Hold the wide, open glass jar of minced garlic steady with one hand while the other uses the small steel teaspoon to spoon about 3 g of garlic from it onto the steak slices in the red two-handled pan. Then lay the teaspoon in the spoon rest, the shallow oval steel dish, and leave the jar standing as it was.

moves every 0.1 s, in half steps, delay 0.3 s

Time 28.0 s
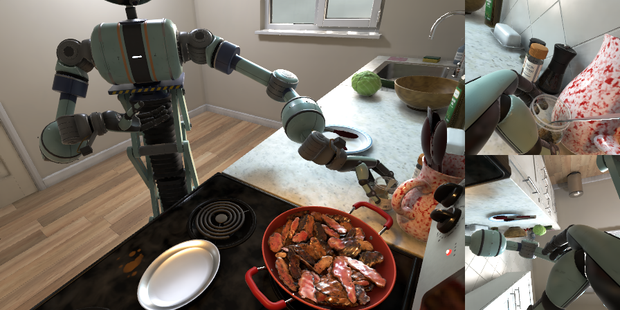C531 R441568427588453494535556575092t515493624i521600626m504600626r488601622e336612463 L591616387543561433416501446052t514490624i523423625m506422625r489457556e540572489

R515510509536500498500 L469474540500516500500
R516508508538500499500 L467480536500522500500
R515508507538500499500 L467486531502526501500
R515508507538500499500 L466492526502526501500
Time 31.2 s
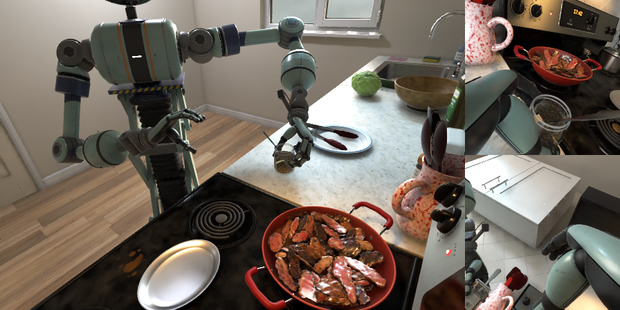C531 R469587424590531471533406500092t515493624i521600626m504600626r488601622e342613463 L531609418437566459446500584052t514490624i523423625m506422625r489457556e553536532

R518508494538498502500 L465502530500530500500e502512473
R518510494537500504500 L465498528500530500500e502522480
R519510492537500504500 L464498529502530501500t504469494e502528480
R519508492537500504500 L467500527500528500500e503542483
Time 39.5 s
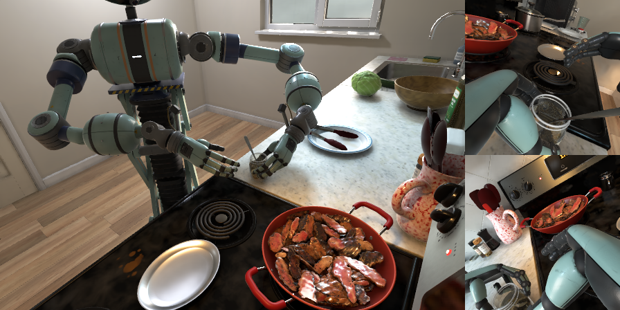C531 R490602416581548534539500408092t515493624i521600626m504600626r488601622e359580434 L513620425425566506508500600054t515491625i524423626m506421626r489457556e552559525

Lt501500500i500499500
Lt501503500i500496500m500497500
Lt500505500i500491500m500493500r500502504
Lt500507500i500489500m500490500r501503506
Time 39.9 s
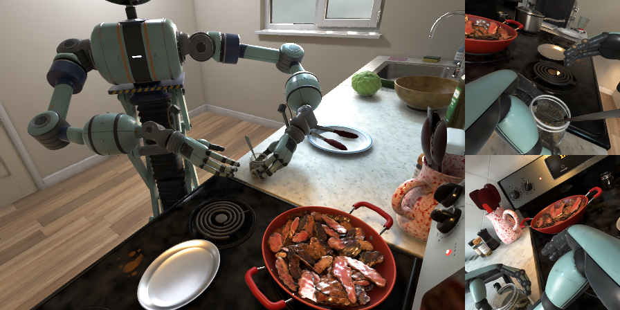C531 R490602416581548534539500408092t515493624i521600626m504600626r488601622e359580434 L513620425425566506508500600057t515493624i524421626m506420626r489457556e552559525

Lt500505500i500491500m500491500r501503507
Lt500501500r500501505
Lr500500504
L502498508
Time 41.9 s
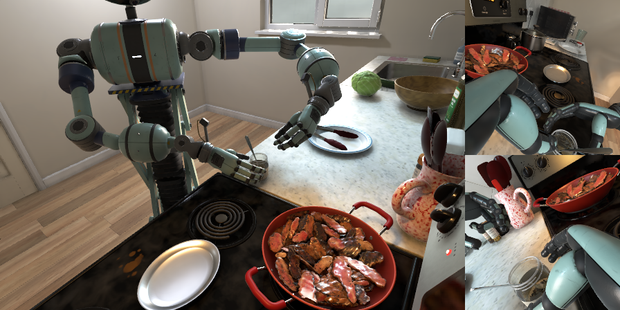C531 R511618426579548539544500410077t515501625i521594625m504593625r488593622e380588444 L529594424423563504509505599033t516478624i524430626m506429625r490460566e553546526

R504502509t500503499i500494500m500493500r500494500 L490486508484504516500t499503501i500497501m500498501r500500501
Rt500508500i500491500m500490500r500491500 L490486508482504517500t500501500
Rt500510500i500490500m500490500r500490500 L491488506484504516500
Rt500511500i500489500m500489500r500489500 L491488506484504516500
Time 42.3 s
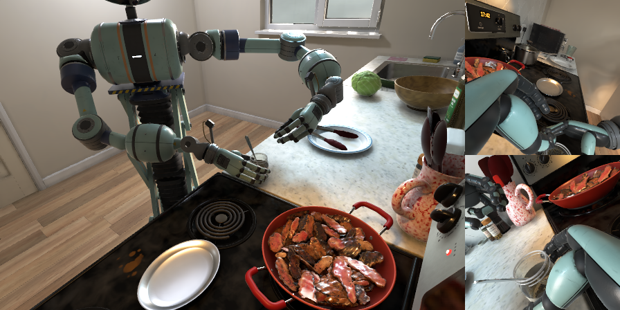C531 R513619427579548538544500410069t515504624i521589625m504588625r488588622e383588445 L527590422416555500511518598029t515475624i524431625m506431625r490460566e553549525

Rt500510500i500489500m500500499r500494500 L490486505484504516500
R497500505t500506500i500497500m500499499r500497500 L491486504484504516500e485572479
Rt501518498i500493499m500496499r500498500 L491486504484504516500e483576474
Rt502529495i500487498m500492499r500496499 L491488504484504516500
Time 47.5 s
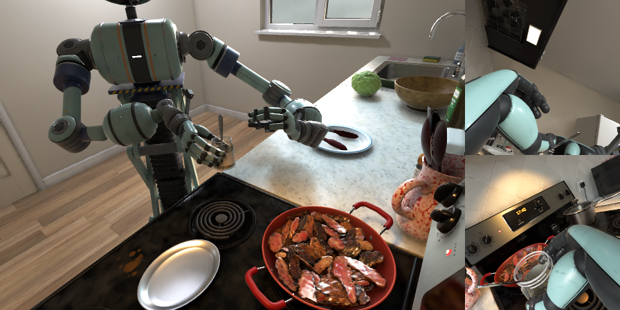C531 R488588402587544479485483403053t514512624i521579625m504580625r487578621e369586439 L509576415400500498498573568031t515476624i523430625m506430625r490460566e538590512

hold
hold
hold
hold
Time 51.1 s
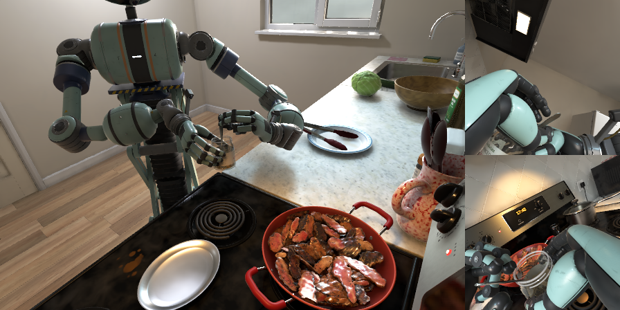C531 R488588402587544479485483403053t515511625i521579625m504580625r487578621e369586439 L489576415400501500500574567017t515469624i523436625m506436625r490460566e535595513

Lt499502502i501501501m500503501
Lt500497501i500505500m500505500
Lt500496500i500505500m500505500
Lt500495500i500505500m500505500
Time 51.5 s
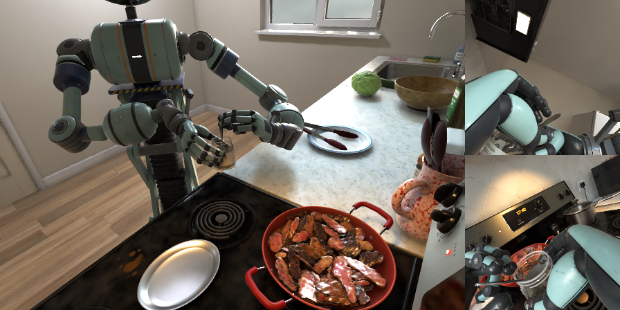C531 R488588402587544479485483403053t515511625i521579625m504580625r487578621e369586439 L489576416400501500500574567011t515467624i524439625m506441625r490460566e535595513

Lt500495500i500505500m500505500
Lt500496500i500505500m500501500
Lt500495500i500505500
Lt500494498i499503499m500504498r500500499
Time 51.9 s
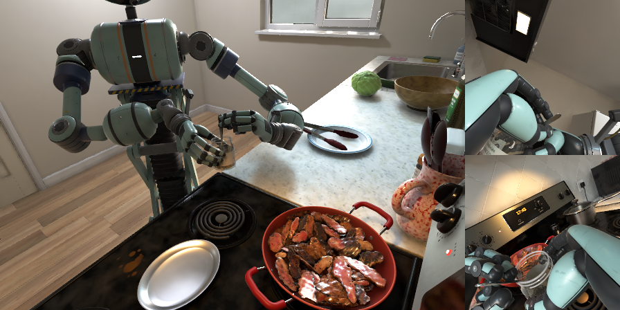C531 R488588402587544479485483403053t515511625i521579625m504580625r487578621e369586439 L489576415400501499500574567002t515462624i524445626m506445626r490460566e535595513

Lt501486494i498507496m500508496r500500497
Lt502479490i497511494m499512494
Lm499510495r500500497
Lm499511495r500500497
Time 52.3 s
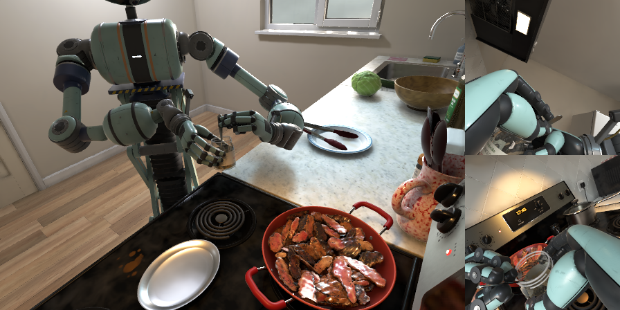C531 R488588402587544479485483403053t515511624i521579625m504580625r487578621e369586439 L489576415400501500500574567000t515459624i524447625m507447625r490460564e535595513

hold
Lr500500497
hold
Lr500499497
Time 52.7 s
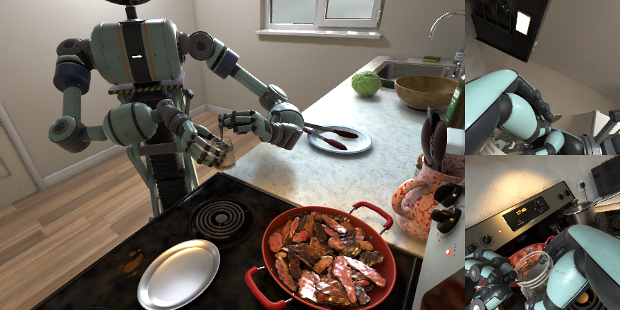C531 R488588402587544479485483403053t515511624i521579625m504580625r487578621e369586439 L489576415400501499500574567000t515458624i524447625m507447625r490460561e535595513

hold
hold
Lt503480491i497510496r500499498
hold
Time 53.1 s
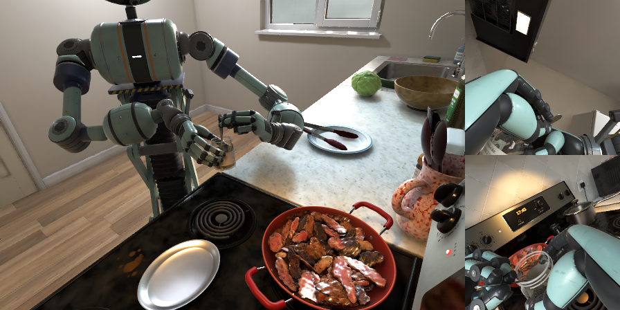C531 R488588402587544479485483403053t515511624i521579625m504580625r487578621e369586439 L489576415400501499500574567000t515458624i524447625m507447625r490459558e535595513

hold
hold
Ri498484498m501489498r501497500
hold
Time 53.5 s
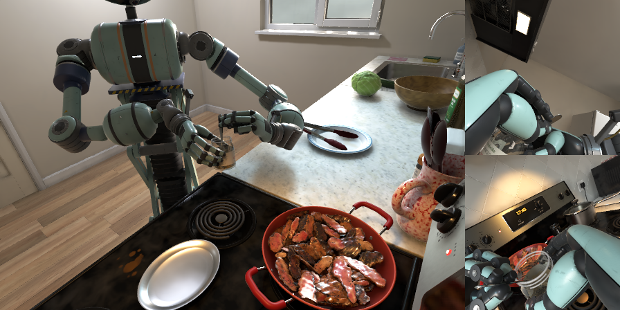C531 R488588402587544479485483403053t515511624i521579625m504580625r487578621e369586439 L489576415400501499500574567000t515458624i524447625m507447625r490458556e535595513

hold
hold
hold
hold
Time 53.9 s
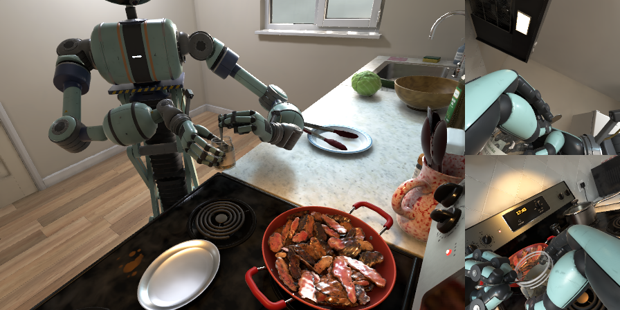C531 R488588402587544479485483403053t515511624i520579625m504580625r488578622e369586439 L489576415400501499500574567000t515458624i524447625m507447625r490458556e535595513

hold
R500496504497500501500 L499494506498502499500
R500496504496500500500 L499490506
R499494502493500500500 L499484506496502500500
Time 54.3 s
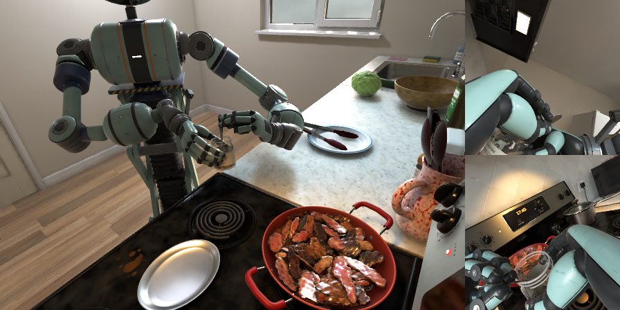C531 R488588402587544479485483403053t515511624i520579625m504580625r488578622e369586439 L489576415400501499500574567000t515458624i524447625m507447625r490458556e535595513

R497494498490500501500 L498478508494500499500
R496490495483500501500 L496474507494500499500
R494488494478502501500 L497474505496502500500
R492486490473502502500e496494495 L495474501496502500500
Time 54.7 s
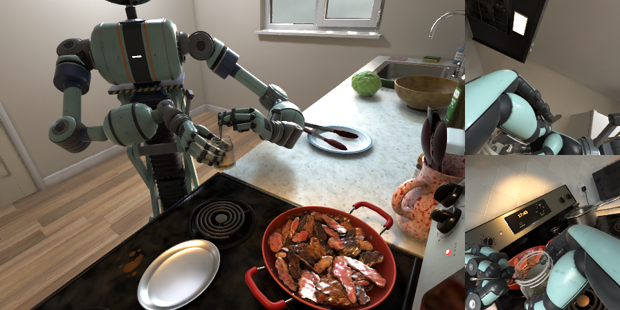C531 R487588402587543476485478404053t515511625i520580626m504580625r488578622e369586439 L488574416400502501502576565000t516458624i524447625m507448625r490458556e535594513

R491486488468502502500e494492494 L494474499497502501500
R490484485464502502500e496494495 L495474497497502501500
R490484485464502502500 L495476497497502501500
R490484485464504502500 L493480496497502501500
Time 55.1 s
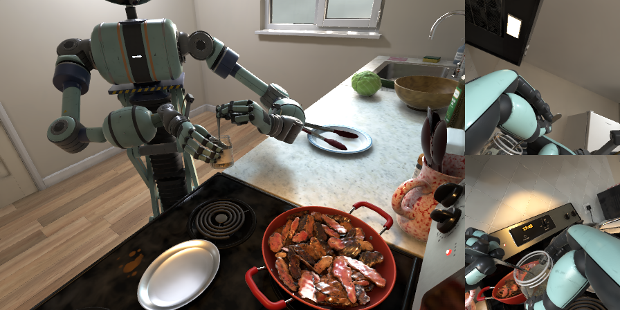C531 R486585399586539467484459410053t515511625i520580626m504580625r488578622e367586438 L487568416400502502503578563000t516458624i524447625m507448625r490458556e536593511

R492484486464502502500 L494482494m498511494r500499500
R494484487466502503500e500492496 L495486492
R492484486466502503500e501488494 L495488492499500502500
R492484486466502503500e503490495 L494490491
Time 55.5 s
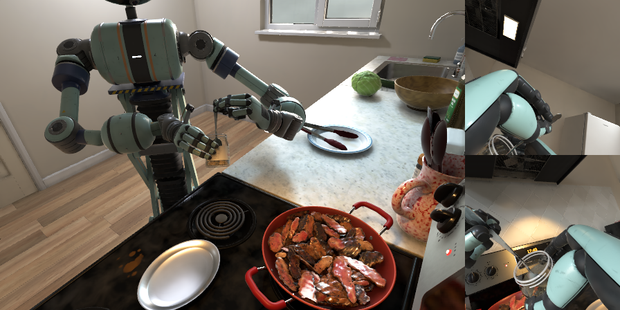C531 R484582394585529456483437425053t515511625i520580626m504580625r488578622e366586438 L486564414400502504504579562000t516458624i524447625m507448625r490458556e536592507

R492486486468502502500t500531493i500483497m501489497r500497500e505492496 L495490490498500503500
R493486489474502501500 L495492492
R495490492480502502500 L496494495499500502500
R497494498 L498496499
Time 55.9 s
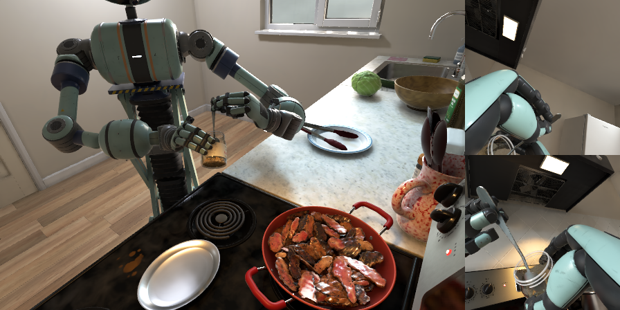C531 R483578390584518448483418445053t515511624i520579625m504580625r488578622e365584437 L485562410400500504503579561000t515458624i524447625m505448625r490457556e535592504

R499496502496500500500
hold
hold
hold
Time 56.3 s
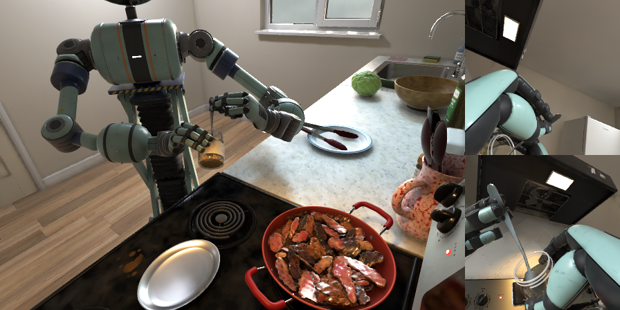C531 R482577389583515447483415451053t515511624i520579625m504579625r488577622e365584437 L485562409400500504503579561000t515458624i524447625m505448625r490457556e534593502

hold
R499496506 Lt502481492
R499494506
hold
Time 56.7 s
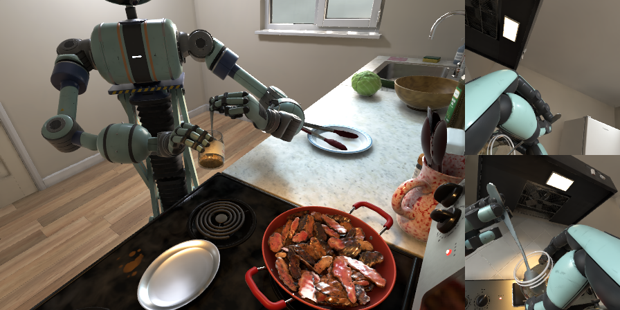C531 R482577389583515447483415451053t515511624i520579625m504579625r488577622e366584437 L485562409400500504503579561000t515458624i524447625m505448625r490457556e534593503

hold
hold
L502498501502498501500
L501498498505498503500
L500498496509496505500
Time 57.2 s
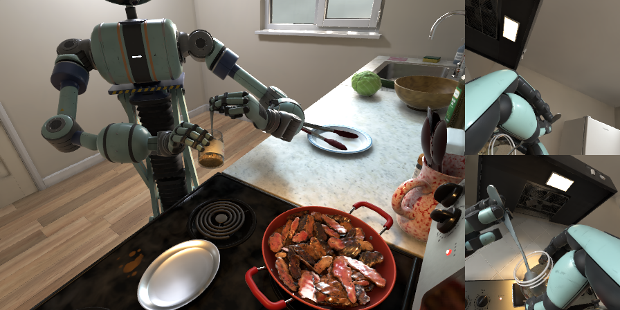C531 R482577389583515447483415451053t515511624i520579625m504579625r488577622e365584437 L485562409400500504503579561000t515458624i524447625m505448625r490457556e534593503

L499500495509496505500
L500504493505496503500
L499508490
L500510488
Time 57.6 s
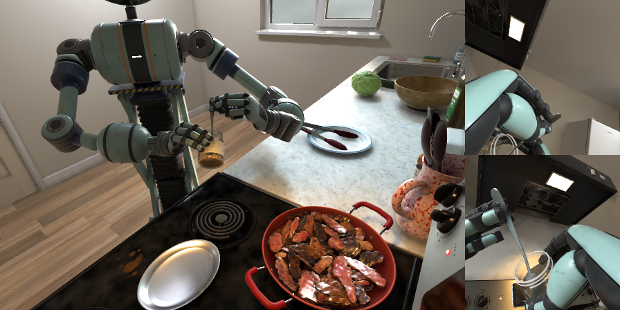C531 R482577389583515447483415451053t515511624i520579625m504579625r488577622e365584437 L485562407400497502499576565000t515458624i524447625m505448625r490457556e534593503

L499512490495500501500
L500514496487500502500
L501514503481500500500
L502516513474502501500
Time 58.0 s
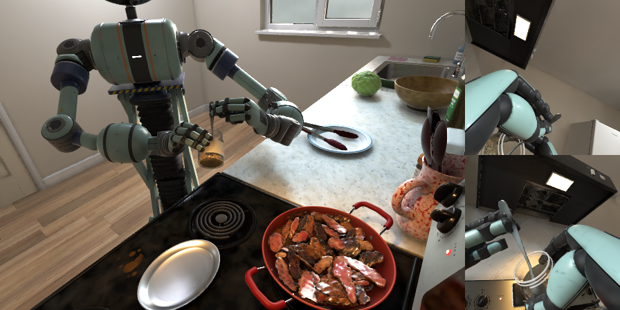C531 R482577389583515447483415451053t515511624i520579625m504579625r488577622e365584437 L485564404400496501498576564000t515458624i524447625m505448625r490457556e532594500

L500518519466502503500
Rt500531494i500484497 L500520519463502503500t501480492m500509495
L500520516464502502500
L501520514464500502500
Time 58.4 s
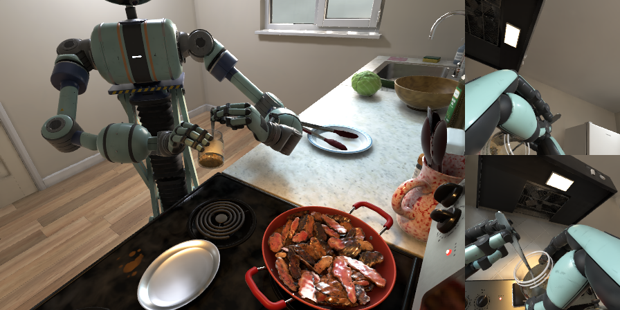C531 R482577389583515447483415451053t515511624i520579625m504579625r488577622e365584437 L485568406400496503498587549000t515458624i524447625m505449625r490457556e527598496

L500518512464500502500
L501518510464502502500
L500518507464502502500
L499518506467502501500
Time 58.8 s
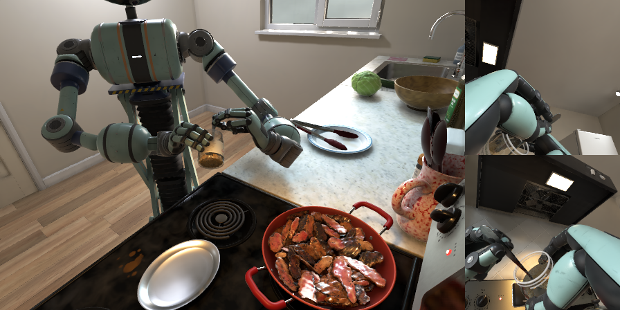C531 R482577389583515447483415451053t514511624i521579625m504579625r488578622e365584437 L485573408400495504496597524000t515458624i524447625m506449625r490457556e521601490

L499514506469502500500
L500508512477502500500
L499500518484502500500
L500492523491500499500
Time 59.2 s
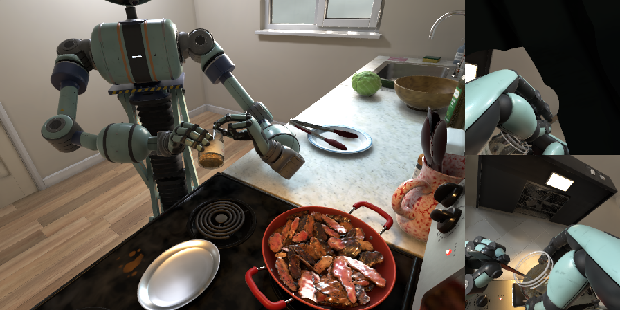C531 R482577389583515447483415451053t514511624i521579625m504579625r488578622e365584437 L486577408400496507496600500000t515458624i524447625m506449625r490457556e516600482

L501488529496500500500
L500486535497500501500
L501486538e496508507
L500484542
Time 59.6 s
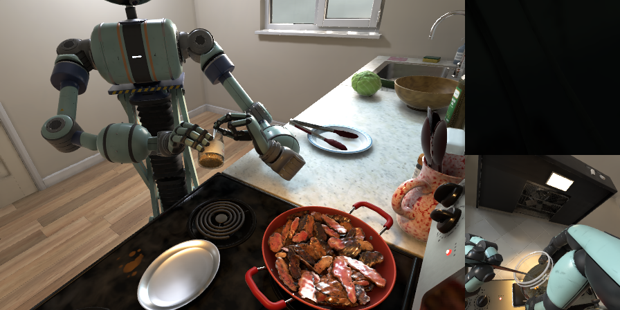C531 R482577389583515447483415451053t515511624i521579625m504579625r488578622e365584437 L486576413400496508496600492000t515458624i524447625m506449625r490457556e517601484

L501484545
L502482548497500501500
L502482548
L501480545
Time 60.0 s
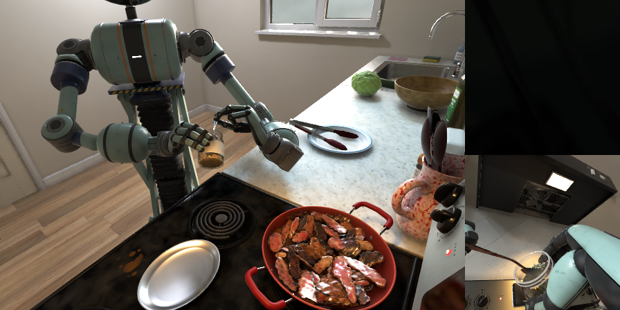C531 R482577389583515447483415451053t515511624i521579625m504579625r488578622e365584437 L486573421400496508496600491000t515458624i524447625m506449625r490457556e519604492

L500482542497500501500
L507488527497498501500
L513494513499496502500
R498498503504502500500 L520496505499492502500
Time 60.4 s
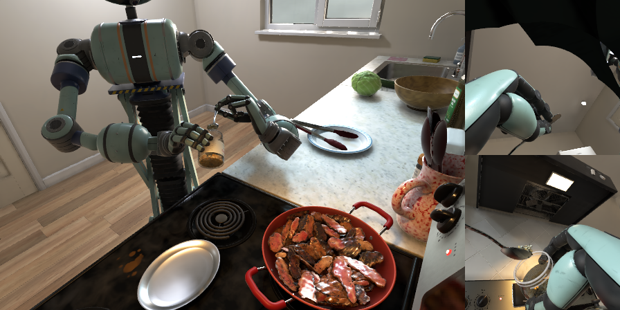C531 R482577389583515447483415451053t515511624i521579625m504579625r488578622e365584437 L486570430400496507496599489000t515458624i524447625m506449625r490457556e523604500

R499498502510504499500 L527498502497490501500
R501496503515504495500 L532498501497488501500
R501494505519506495500 L536498498498486499500
R500492504525510494500 L533500492498484499500
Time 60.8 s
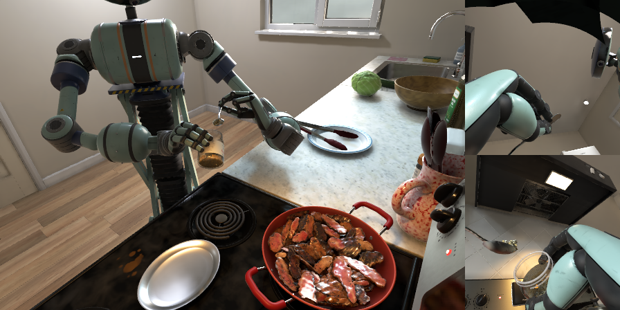C531 R482577388582517446482417447053t514511624i521579625m504579625r488578622e366584437 L491569429400496501496599488000t515458624i524447625m506449625r490457556e524604503

R499494502527510493500t502531494i500485498m500490497e520502505 L528500484498486499500
R500494500530510493500 L522502476498488499500
R500494500530512493500e524496503 L517504468499488497500
R499494502530512493500e523486497 L513506463499490497500
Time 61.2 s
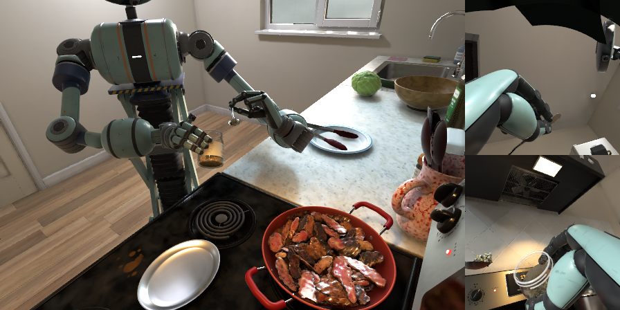C531 R482577388580524445474430433053t515511624i521579625m504579625r488578622e368586439 L498569426400496491498599487000t515458624i524447625m506449625r490457556e526602503

R499492502530510493500e521472489 L511506462499490497500
R500492500532510494500e522466487 L511506462502490497500
R500494500532512494500e522466487 L510506464502490497500
R499494502529512494500e522464487 L510504468499490497500
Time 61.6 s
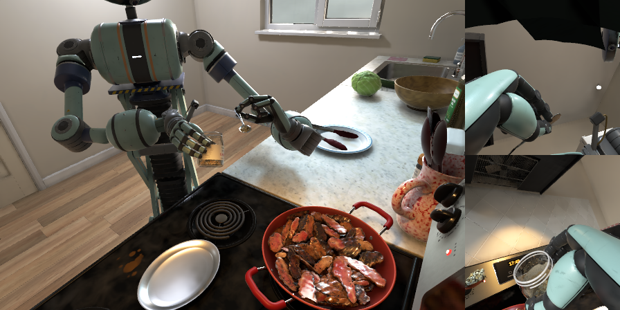C531 R482576388577531444466446423053t515511624i521579625m504579625r488578622e372584438 L501571418401498484500599486000t515458624i524447625m506449625r490457556e525600497

R501494503529510494500e519464488 L508504472499492497500
R502492501526508495500e516462489 L504502481
R500494500524508496500e515466490 L502500489500496500500
R499496502518506497500e510472492 L502498497500496500500
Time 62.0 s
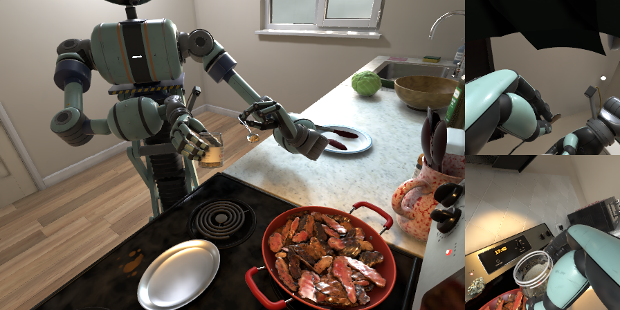C531 R482576387574540447458467416053t515511624i521579625m504579625r488578622e376577436 L504573409402500478503599487000t515458624i524447625m506449625r490457556e525598491

R498496503511504497500 L501498503
R498496503505502499500e504490498 Lt500480491i497511495
Re504490498
hold
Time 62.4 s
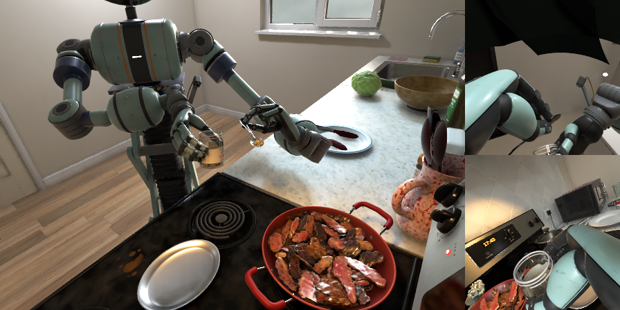C531 R482576387573545449453480414053t515511624i521579625m504580625r488578622e378571434 L504573407403501476504599488000t515458624i524447625m506449625r490457556e524597489

hold
R500498504
hold
hold
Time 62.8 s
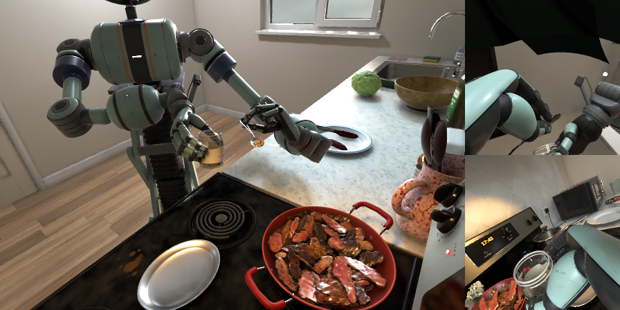C531 R482576386573546449452481414053t515511624i521579625m504580625r488578622e378570434 L504573407403501476504599488000t514458624i523447625m506448625r490457556e524597489

L499500497499496497500
L503504488500490496500
L506510475503482495500
L507514465503476495500
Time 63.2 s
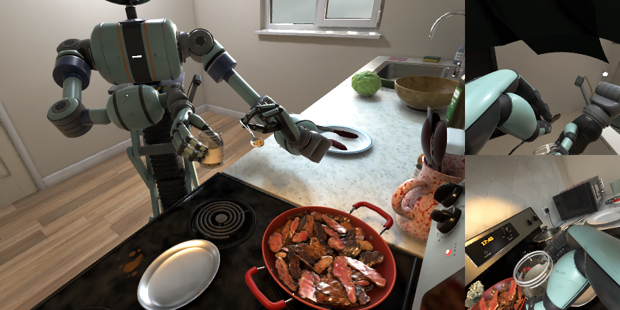C531 R482576387573546449453481414053t515511624i521579625m504580625r488578622e378570434 L504574406403502474505599488000t514458624i523447625m506448625r490457556e524597489

L511516455504472493500
L511518446504468493500
L513520440505466496500
L515522437507464497500
